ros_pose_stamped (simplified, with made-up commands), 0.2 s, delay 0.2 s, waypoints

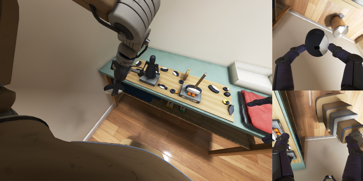R 333 -318 1065, -10 26 -96, -97 17 15, 126, tips 0 -74 146, 0 74 147. L 302 207 1046, -14 37 -92, -93 -37 -1, 48, tips 0 31 145, 0 -33 146. Base. Head 20 52. Camera 91 26 1359, 58 21 -79, 34 -94 0
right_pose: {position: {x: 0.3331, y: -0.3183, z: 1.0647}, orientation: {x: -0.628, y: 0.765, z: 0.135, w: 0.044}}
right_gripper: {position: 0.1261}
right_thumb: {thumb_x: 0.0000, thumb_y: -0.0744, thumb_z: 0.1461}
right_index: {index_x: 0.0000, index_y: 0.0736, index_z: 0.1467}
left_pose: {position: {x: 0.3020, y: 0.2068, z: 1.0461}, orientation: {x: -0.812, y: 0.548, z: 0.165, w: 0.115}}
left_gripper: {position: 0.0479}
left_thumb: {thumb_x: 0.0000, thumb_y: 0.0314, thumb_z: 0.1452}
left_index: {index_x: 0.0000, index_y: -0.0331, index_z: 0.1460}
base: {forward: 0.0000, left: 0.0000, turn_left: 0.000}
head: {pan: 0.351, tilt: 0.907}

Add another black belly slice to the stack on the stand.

right_pose: {position: {x: 0.3331, y: -0.3188, z: 1.0646}, orientation: {x: -0.628, y: 0.766, z: 0.135, w: 0.041}}
left_pose: {position: {x: 0.3022, y: 0.2061, z: 1.0465}, orientation: {x: -0.812, y: 0.548, z: 0.167, w: 0.114}}
left_gripper: {position: 0.0329}
left_thumb: {thumb_x: 0.0000, thumb_y: -0.0001, thumb_z: 0.1337}
left_index: {index_x: 0.0000, index_y: 0.0099, index_z: 0.1280}
base: {forward: 0.0698, left: -0.0477, turn_left: -0.124}
head: {pan: 0.348, tilt: 0.907}
